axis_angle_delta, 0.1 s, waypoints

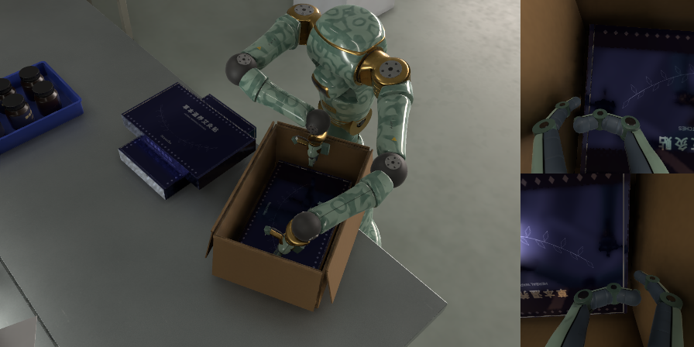R 256 111 102, 0 0 -100, -89 -46 0, 3, tips 0 19 69, 0 32 97. L 529 255 91, 19 -37 -91, -89 -46 0, 3, tips 0 -18 69, 0 -32 97. Camera 1057 797 1261, -44 -49 -75, -76 65 1

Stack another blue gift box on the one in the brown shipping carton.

right position: 0.4 -1.0 9.4; rotation: -0.74 0.58 0.35 0.1; gripper: 0.2; thumb: 0.0 0.0 0.0; index: 0.0 -0.1 0.0
left position: 0.0 0.0 8.0; rotation: 0.58 -0.63 0.52 0.4; gripper: 0.2; thumb: 0.0 0.0 -0.1; index: 0.0 0.1 0.0
